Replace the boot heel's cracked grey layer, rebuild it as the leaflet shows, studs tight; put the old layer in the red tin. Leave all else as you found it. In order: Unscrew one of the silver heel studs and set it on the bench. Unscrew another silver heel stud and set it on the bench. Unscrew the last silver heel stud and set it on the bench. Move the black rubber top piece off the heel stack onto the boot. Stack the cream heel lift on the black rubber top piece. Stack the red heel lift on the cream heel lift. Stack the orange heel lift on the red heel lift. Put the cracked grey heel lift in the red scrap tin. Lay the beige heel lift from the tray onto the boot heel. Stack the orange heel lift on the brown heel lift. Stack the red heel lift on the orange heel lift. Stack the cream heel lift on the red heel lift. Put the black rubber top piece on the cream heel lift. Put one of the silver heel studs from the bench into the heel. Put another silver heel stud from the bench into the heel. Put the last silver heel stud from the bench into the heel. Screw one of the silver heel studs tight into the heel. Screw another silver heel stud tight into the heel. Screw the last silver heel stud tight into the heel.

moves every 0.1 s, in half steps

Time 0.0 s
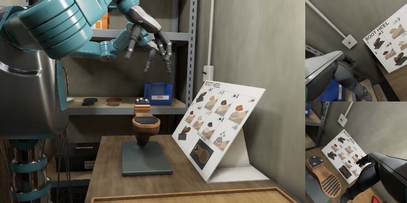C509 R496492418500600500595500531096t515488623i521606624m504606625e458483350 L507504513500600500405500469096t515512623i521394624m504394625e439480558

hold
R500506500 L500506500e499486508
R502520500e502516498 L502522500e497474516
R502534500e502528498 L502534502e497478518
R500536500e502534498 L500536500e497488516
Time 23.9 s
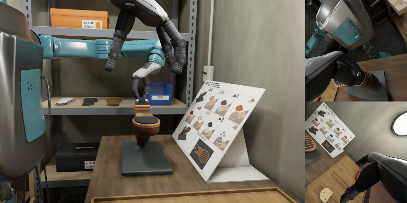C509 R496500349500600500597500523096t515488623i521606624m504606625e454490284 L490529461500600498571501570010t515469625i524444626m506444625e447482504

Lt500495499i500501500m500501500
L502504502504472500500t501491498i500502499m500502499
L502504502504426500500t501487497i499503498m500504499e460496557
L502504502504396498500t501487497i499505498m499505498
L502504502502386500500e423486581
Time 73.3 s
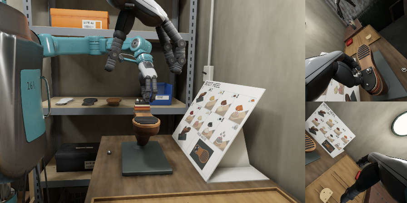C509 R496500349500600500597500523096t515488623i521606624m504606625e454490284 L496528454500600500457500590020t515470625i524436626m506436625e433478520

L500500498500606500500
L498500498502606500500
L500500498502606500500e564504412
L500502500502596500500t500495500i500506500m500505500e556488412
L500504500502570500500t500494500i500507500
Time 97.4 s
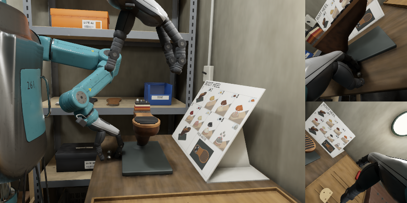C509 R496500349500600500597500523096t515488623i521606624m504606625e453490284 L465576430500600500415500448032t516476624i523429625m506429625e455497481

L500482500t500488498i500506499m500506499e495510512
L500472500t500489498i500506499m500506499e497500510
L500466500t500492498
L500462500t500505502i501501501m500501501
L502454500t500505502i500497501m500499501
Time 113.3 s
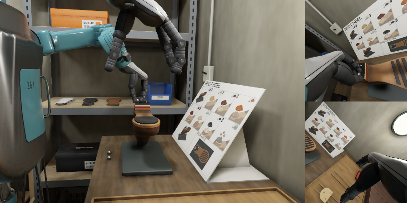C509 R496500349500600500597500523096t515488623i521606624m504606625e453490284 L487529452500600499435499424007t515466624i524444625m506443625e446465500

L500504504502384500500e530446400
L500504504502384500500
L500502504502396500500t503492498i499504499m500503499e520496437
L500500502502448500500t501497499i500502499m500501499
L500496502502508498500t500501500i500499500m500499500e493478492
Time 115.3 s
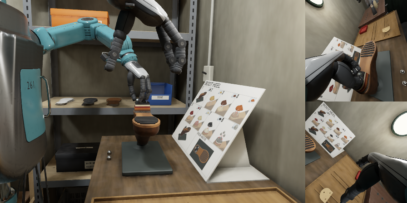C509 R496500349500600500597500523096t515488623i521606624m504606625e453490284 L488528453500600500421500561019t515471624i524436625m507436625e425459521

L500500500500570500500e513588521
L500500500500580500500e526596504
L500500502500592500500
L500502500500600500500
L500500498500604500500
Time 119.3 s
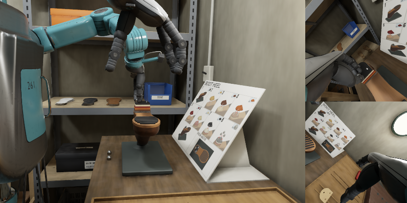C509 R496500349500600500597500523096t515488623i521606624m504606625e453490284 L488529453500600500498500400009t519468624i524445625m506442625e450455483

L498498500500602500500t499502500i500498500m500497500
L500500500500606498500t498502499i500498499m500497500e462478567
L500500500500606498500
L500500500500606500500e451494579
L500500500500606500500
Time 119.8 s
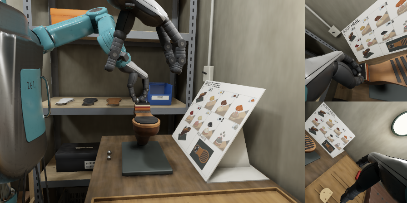C509 R496500349500600500597500523096t515488623i521606624m504606625e453490284 L488529453500600501418500443015t517470623i524442624m506438625e441452500

L500500500498606500500t500499500i500499500m500499500e439514586
L498500500498606500500t499499501i500495501m500498500
L498498500498604500500i500495501
L500498500498592500500e457506541
L502500500498578500500t499500500
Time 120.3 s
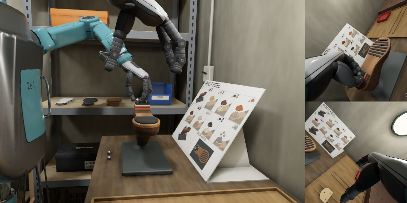C509 R496500349500600500597500523096t515488623i521606624m504606625e453490284 L487529453500600501403499525017t517470624i524438625m506437625e427455518

L502498498498570500500i500499500m501500500
L502500498498566500500t499501500i500499500e495532518
L502500500500566498500e502566526
L500500500500570498500e510586523
L500500502500580500500e524596506
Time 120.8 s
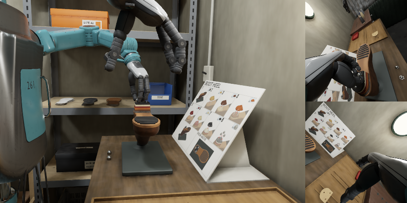C509 R496500349500600500597500523096t515488623i521606624m504606625e453490284 L488528452500600500437500578019t516470624i524436625m507436625e426467523

L500500500500590500500
L498502500500600500500
L500500498500604500500
L500500498500606500500
L500500498502606500500
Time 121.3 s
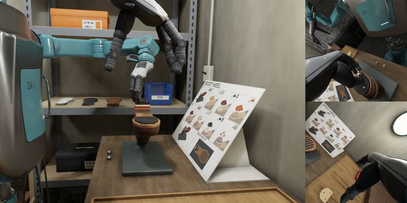C509 R496500349500600500597500523096t515488623i521606624m504606625e453490284 L487528453500600499528501596019t516470624i524436625m507436625e439481514

L500502500502590500500t499496500i500504500m500505500
L500506500502562500500e535496450
L500508500502534498500i500505500m500505500
L500504500502514498500t500502500i500505500m500505500
Lt500502500i500505500m500505500
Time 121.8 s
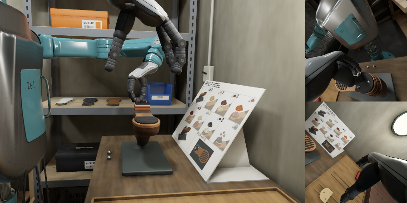C509 R496500349500600500597500523096t515488623i521606624m504606625e453490284 L487529452500600499570501571011t515468624i524441626m507442625e447482503

Lt500499500i500501500m500500499
Lt501494499i499501499m500500499
L502502502502470500500t501489497i499502498m499502498
L502504500502426500500t501489497i499504498m499504498
L500502502500396500500i499505498e437494580
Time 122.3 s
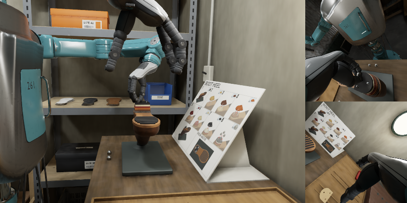C509 R496500349500600500597500523096t515488623i521606624m504606625e453490284 L488529452501600501551499586009t514466624i524441625m506443624e444482508

L498502502498388500500m500504499
L500502500498388500500
L502502500498388500500t505492498e439464550
L504502500498396500500
L500502500498410498500e465444518
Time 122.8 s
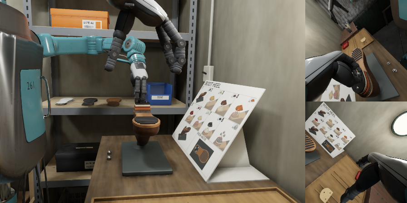C509 R496500349500600500597500523096t515488623i521606624m504606625e453490284 L488529453500600501456499590008t513466624i524443625m506443625e427474524

L500502500500418498500
L500504500500420500500e494480500
L500502500498418500500
L502502502498416500500
L502502500500406500500
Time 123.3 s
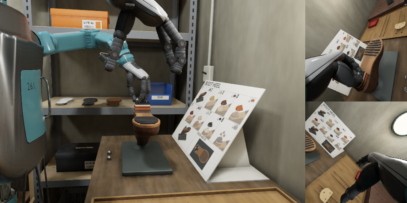C509 R496500349500600500597500523096t515488623i521606624m504606625e454490284 L487529453500600500410500543008t514466624i524443625m506443625e427468523

L502502500500396500500
L502502502500390500500
L502502502502388500500
L502502502502386500500e570492409
L500502500502386500500e560488408
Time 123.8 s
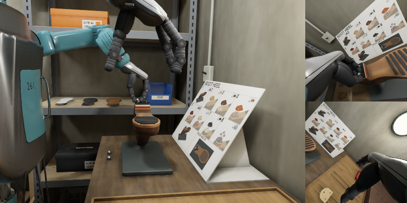C509 R496500349500600500597500523096t515488623i521606624m504606625e454490284 L487529453500600499413500451008t515467624i524443624m506444625e443466506

L500502500502386502500e546464403
L500502502502386502500e534460406
L500502502502386502500e526470412
L500502502502388500500t506491498i499502500m500502499e519480425
L500498500500434500500t505497500i500501500m500501500e507480453
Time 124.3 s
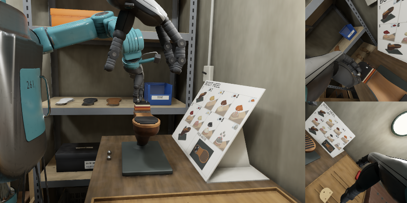C509 R496500349500600500597500523096t515488623i521606624m504606625e453490284 L487529453500600500508500400007t507466623i524444624m506445624e451458483

L502494500500496500500t505501501i500499500m500499500
L504492500500550500500t506503501i500498500m500498500
L504494500500584500500t506503501i500497500m500497500
L502498498500600502500t504503500i500497500m500497500e471474548
L500500500500604502500i500497500m500497500
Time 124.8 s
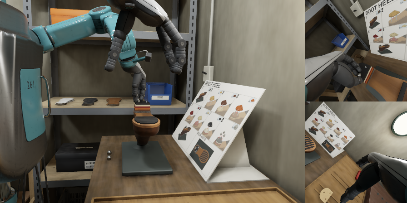C509 R496500349500600500597500523096t515488623i521606624m504606625e453490283 L488528453500600501464501407013t512470624i524441624m506442624e447453488

L500500500498606500500
L500498500498604500500i500498500m500496500e451496583
L498498500500604500500t501499500i500498500
L500500500500604500500t502499501i500497501m500497501e441510584
L500502500500604500500
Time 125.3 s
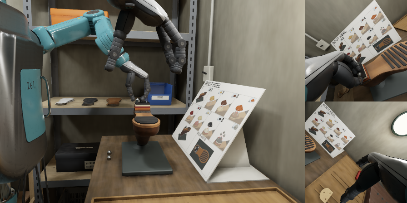C509 R496500349500600500597500523096t515488623i521606624m504606625e453490284 L488528453500600501403500477018t513471624i524438625m506437625e435452509

L500500500500604502500
L500500500498592502500t501500500e457510543
L502500502498578500500e469496522
L502500500498570500500
L502500500498566500500e493532520
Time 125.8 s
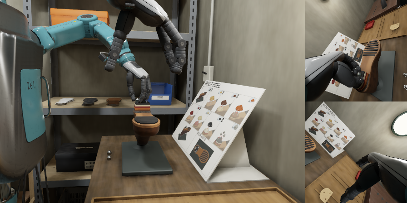C509 R496500349500600500597500523096t515488623i521606624m504606625e453490284 L487528453500600501416500555019t515470625i524436625m506436625e425454519

L502500500498566500500e502566528
L502500500500568500500e512586523
L500500500500578500500e525598508
L500502502500590500500e536590492
L500502502500600500500
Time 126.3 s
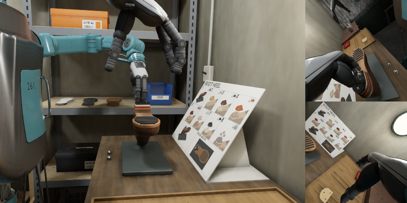C509 R496500349500600500597500523096t515488623i521606624m504606625e454490284 L488528453500600500461500592019t515470625i524436625m506436625e429476523

L500500498500604500500
L500500496502606500500
L500500498502606498500e563506428
L500502500502592500500t500494500i500505500m500505500
L500506500502566500500
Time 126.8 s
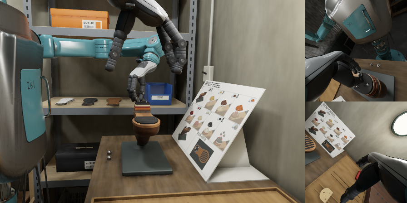C509 R496500349500600500597500523096t515488623i521606624m504606625e453490284 L487528452500600499557501582017t515469625i524437625m506437625e445481507

L500508500502538500500t500494500i500505500m500505500
Lt500499500i500505500m500505500
Lt500500499i500505500m500503500
Lt500494498i500501499m500501499
L500504500t500489497i499502499m500502498
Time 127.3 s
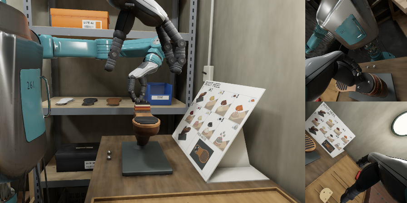C509 R496500349500600500597500523096t515488623i521606624m504606625e453490284 L487529452500600499570501571010t515468625i524443626m506443626e447482503

L500504500504476500500t501485496i499503498m500503498
L500504500504432500500m500504498e463494552
L500504500502398500500i499504498
L500504500500386498500i499505498e429486581
L500504500500388498500
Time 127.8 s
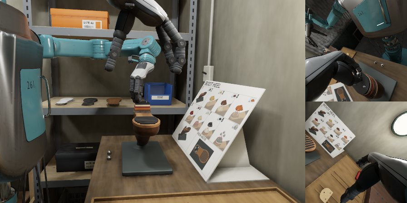C509 R496500349500600500597500523096t515488623i521606624m504606625e453490284 L487529453500600501515499599007t513465624i524443625m506442625e437480516

L502502500500390500500t504489497e435466554
L502502500498396500500e448450535
L502504500498408498500
L502504500498418498500
L500504500500420500500
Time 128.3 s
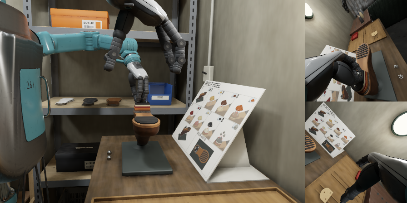C509 R496499349500600500597500523096t515488623i521606624m504606625e453490284 L487529453500600501438499578007t514465624i524443625m506443625e425469524

L500504500500418500500t505488497e506494496
L502504500500416500500
L502502500500408498500
L502502500502398498500e553484452
L504502500502392498500
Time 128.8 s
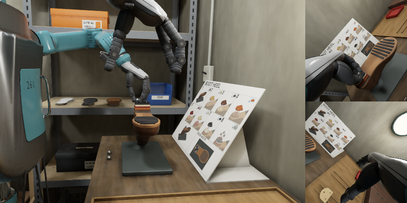C509 R496500349500600500597500523096t515488623i521606624m504606625e453490284 L487529453500600500401500511007t515465625i524442625m506443625e432467519

L504502502502388500500e571486421
L504502502502386500500
L502502502502386500500e562490406
L502504502502386500500e548466401
L502502502504386500500e536458401
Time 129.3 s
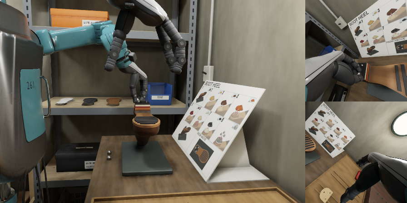C509 R496499349500600500597500523096t515488623i521606624m504606625e453490284 L487529453500600498448499415007t515466625i524443625m506443625e447462497

L500502502504386502500e529480416
L500502504502388502500t507488497i499504499e521490428
L500498502502430500500t506495499i499502499m500502499e509484453
L502494502502490498500t505501500i500499500m500499500
L504494502500546500500t506502501i500498500m500497501
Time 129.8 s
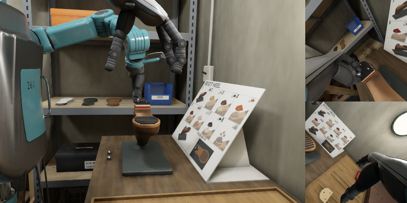C509 R496499349500600500597500523096t515488623i521606624m504606625e453490284 L487529453500600500515500401006t507465624i524443625m506444624e451457482

L504494502500582500500t506503501i500498500m500497501
L504494500500600500500t505503500i500497500m500496500e471472546
L502498500500604500500t503504500i500496500m500496500
L500500500500606500500t503504499m500496500
L500500502500606500500t502502500i500497501m500497501e453496579
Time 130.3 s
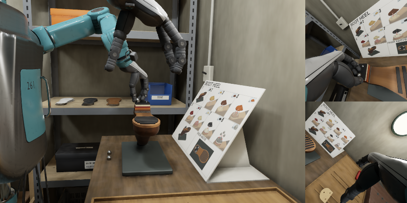C509 R496500349500600500597500523096t515488623i521606624m504606625e453490284 L488528453500600500440500420017t513471625i524439624m506439625e444453496

L500500502500604500500t502500500
L500500500500604500500t501499500m500499500e441508582
L498500500500604500500m500499500
L500500500500604500500t500499500
L500502500498594502500e455512547
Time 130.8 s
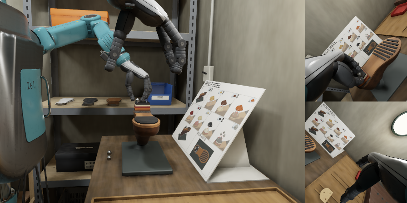C509 R496500349500600500597500523096t515488623i521606624m504606625e453490284 L487528453500600501401500514020t515471624i524436625m506436625e429456516

L500502500498580502500e469498524
L502500500498572500500
L502500500498568500500e493532518
L502498502500568500500e502562524
L502500502500568500500e510586523
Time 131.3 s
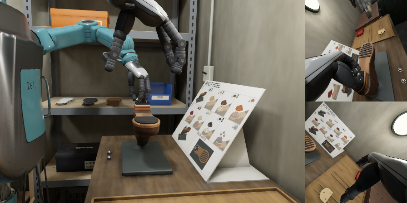C509 R496500349500600500597500523096t515488623i521606624m504606625e453490284 L487528452500600500427500568019t515471624i524436625m506436625e425462522

L500500500500578500500e523596509
L500502500500590500500e535586490
L500502500500600500500
L500502498500604500500
L500500498500606500500
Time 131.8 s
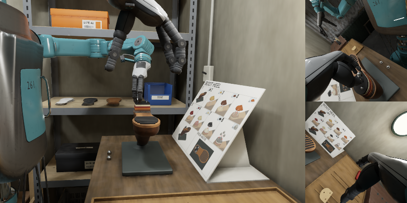C509 R496500349500600500597500523096t515488623i521606624m504606625e453490284 L488528453500600500497500600019t515471624i524436625m506436625e435481518

L500500498502606500500e565506426
L500502500502592498500t500495500i500505500m500505500
L500506500502564498500
L500506500502536500500t500495500i499506500m500505500
L500504500502516500500t500500499i499506500m500505500
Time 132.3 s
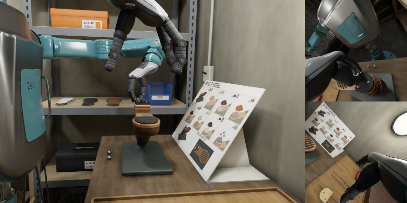C509 R496500349500600500597500523096t515488623i521606624m504606625e454490284 L487529453500600499569501573012t515468625i524441626m506441625e447483504

Li500506500m500505500
Lt500496499i500502499m500501499
Lt501490498i499502498m500501498
L502502502502474500500t501486497i499503498m500502498
L502502500502430500500m500504498e461494555
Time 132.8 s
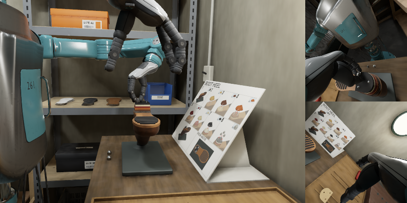C509 R496500349500600500597500523096t515488623i521606624m504606625e453490284 L487529452500600499569500572010t515467624i524443626m507442625e446483504

L500502500500398500500i499506498
L500502500500388500500t502490497i498506498e433486576
L500502500498388500500
L502502500498390498500t504490497e435468554
L504502500498396498500e446452538
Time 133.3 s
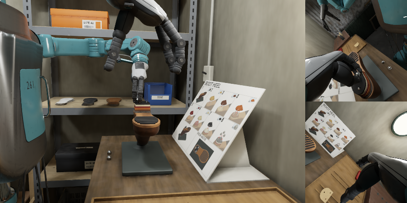C509 R496499349500600500597500523096t515488623i521606624m504606625e453490284 L487529453500600501475499597007t510465624i525445625m507440625e430478522

L508502501498408498500t509491498i498502499m499506498
L506502500498418500500m499507498
L502502502500420500500
L502502502500418500500t502489497i499504499m500503499e506494496
L502502502500416500500
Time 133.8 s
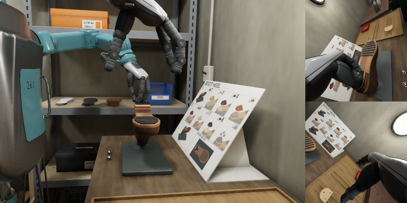C509 R496500349500600500597500523096t515488623i521606624m504606625e453490284 L487529453500600500414499551007t516466624i524443625m506443625e425469524

L502502502500406498500
L502502502502398498500
L504502502500390500500e566484436
L504502502500386500500
L502502504502386500500e570490409
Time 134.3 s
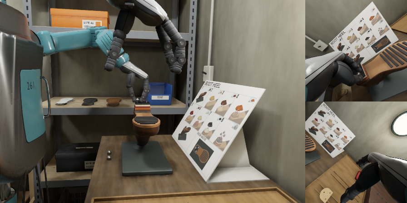C509 R496499349500600500597500523096t515488623i521606624m504606625e454490284 L487529452500600498408500461007t516466624i524444625m506443625e439467511

L500502502502386502500e560482406
L500504502502386502500e547458397
L500504504504386502500e533444396
L500502504502384502500e526470412
L498502504502386502500t502491497e524498430
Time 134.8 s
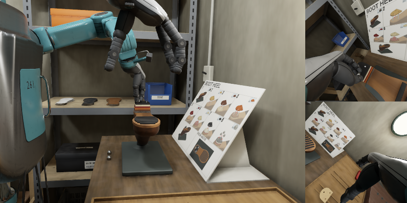C509 R496500348500600500597500523096t515488623i521606624m504606625e453490284 L487529452501600499486499401007t515466624i524444625m506443625e450458487

L498500502502430502500t501496499i499502499m500502499e511494455
L498494502502490502500t499500500i500499500m500499500
L498494502500546502500t500501500
L500496502500584502500t500501500i500498500m500498500
L500498502500600500500t500501500i500498500m500497500e471474550
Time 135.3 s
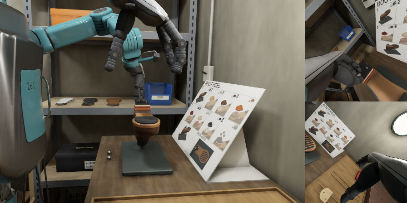C509 R496500349500600500597500523096t515488623i521606624m504606625e454490284 L488528453500600500484500401012t515469625i524443625m506441625e449455486

L500498500500604500500t500502499i500496500m500496500
L498500500500606500500t499502499i500494500m500496500
L500500500500606500500e453494579
L500500500500606500500t499500500
L500498500500604500500t500499500e441510584
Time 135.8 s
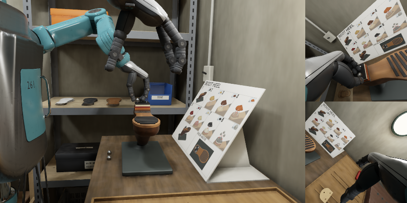C509 R496500349500600500597500523096t515488623i521606624m504606625e453490284 L488528453500600500410500457020t515472624i524436625m506437625e438452504

L500500500500604502500
L500500500500604502500e442520568
L500502500498596500500e453512547
L502500500498582500500m500499500e468498526
L502498500498572500500
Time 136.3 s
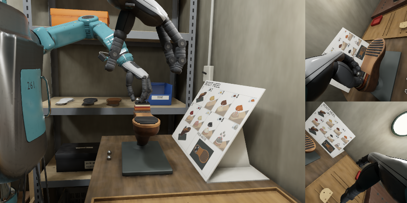C509 R496500349500600500597500523096t515488623i521606624m504606625e453490284 L487529453500600501407500537019t515471624i524436625m506436625e426455519

L504498500498568500500e493534520
L504498502498568500500e502566526
L502500502500568500500e511584521
L500500500500576500500e523596509
L498500500500590500500
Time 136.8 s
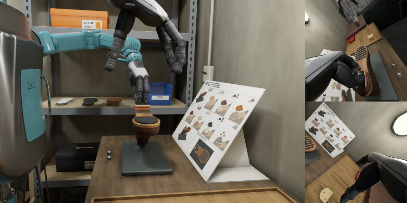C509 R496500349500600500597500523096t515488623i521606624m504606625e454490284 L488528453500600500446500584019t515471624i524436625m506436625e427471523

L498502500500600500500
L500500498500604498500
L502500498500606500500
L500500500502606500500
L500502498502592500500t500496500i500505500m500504500
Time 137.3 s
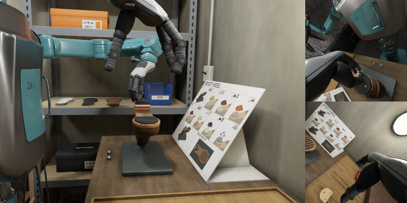C509 R496500349500600500597500523096t515488623i521606624m504606625e453490284 L487528453500600499535501594019t515471624i524436625m506436625e442482511

L500506498502566500500e539498445
L500508500502538500500t500496500i500505500m500504500
Lt500501500i500505500m500504500
Li500505500m500504500
Li500506500m500504500
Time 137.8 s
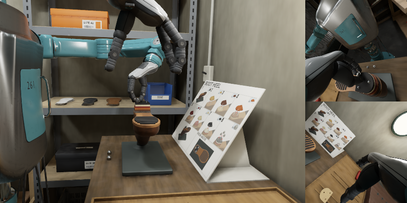C509 R496500349500600500597500523096t515488623i521606624m504606625e453490284 L487529452500600499570501571011t515468624i524442626m506441625e447482503

Li500500499m500505500
L502502502502476500500t500497500i499502499m500500499
L502502502502432498500t501492498i499503498m500501498
L502502502500398498500t501489497i498506498m500502498e441494578
L500502502498388500500t503490497i498507498m500503499
